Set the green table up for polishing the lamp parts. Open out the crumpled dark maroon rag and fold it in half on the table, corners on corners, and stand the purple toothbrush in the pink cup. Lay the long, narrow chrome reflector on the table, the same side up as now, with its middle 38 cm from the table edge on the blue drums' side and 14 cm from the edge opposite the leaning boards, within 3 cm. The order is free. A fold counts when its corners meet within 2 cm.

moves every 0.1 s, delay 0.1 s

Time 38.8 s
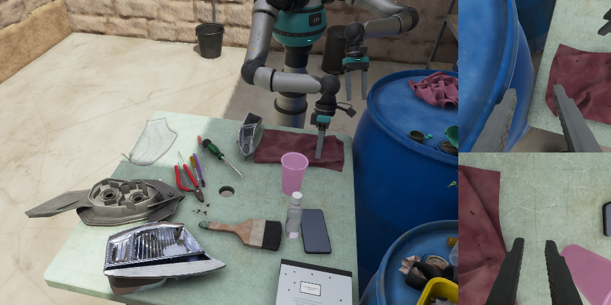C540 R577705491493595468464468412025e523655545 L614678536505581441400500491044e670630605

R509503515504518496495e507497496
R509504516504518496500e506497497
R509503516505517496496e507499498
R509503515505517496500e507501499
R510503515505518496497e506500498
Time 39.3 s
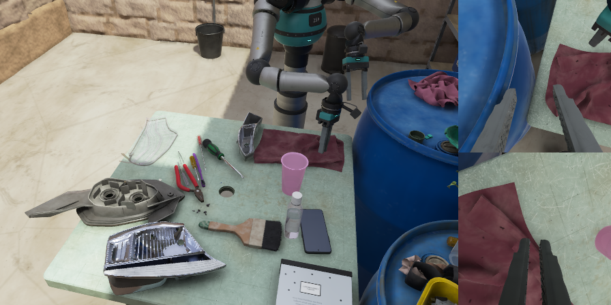C540 R582707500491597479434479428011e527654544 L614678536505581441400500491044e670630605

R510503515505518496500e506501500
R509503515505517496500
R510506516505517496500
R512508515504518496494
R513512515504518496500e507507504
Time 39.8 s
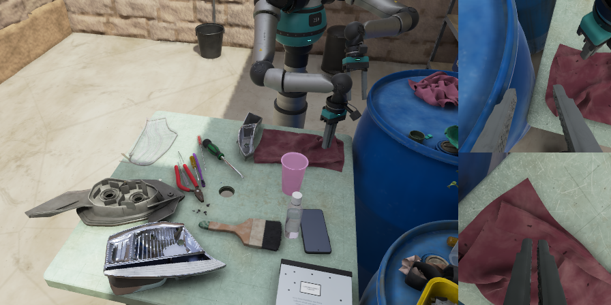C540 R587709508494599491413490452006e531656544 L614678536505581441400500491044e670630605

R514516515505517496500
R513518512504515497500
R511518510503513497500
R508517507502509498500
R505515504501505499500
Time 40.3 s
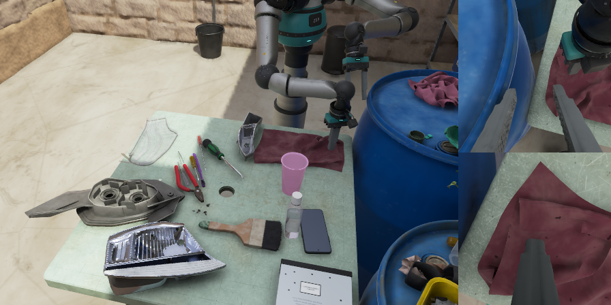C540 R594717515499600499402499481000e535660548 L614678536505581441400500491044e670631605

R502513502
R500510501
R500506500
R500503500
hold
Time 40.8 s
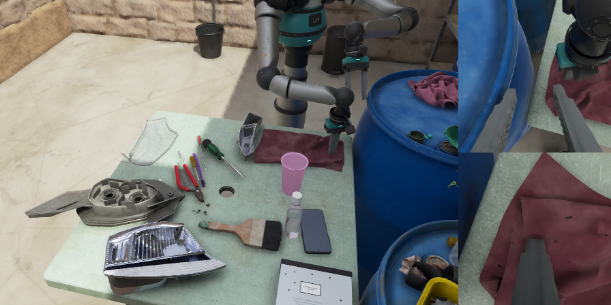C540 R595723516500600500401500485000e536662549 L614678536505581441400500491044e670631605

hold
L497504500500500499488
L494508499499500499477
L488515499498500500500
L483521499497500500475
L478526499496499500500
